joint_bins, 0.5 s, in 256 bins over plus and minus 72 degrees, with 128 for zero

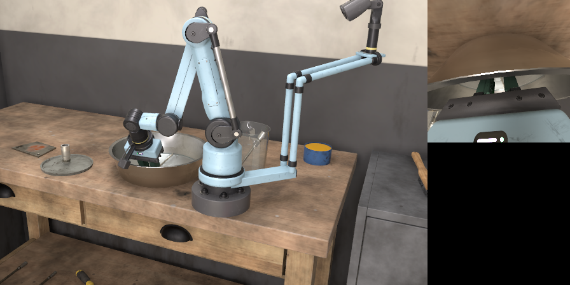R joints -54 16 163 -28 92 93, 220 130 24, 36 -31 -88, 64 77 0, 23. Camera -1021 462 586, 86 -37 -35, -39 -92 2

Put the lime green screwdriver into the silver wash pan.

128 128 128 128 128 128 111
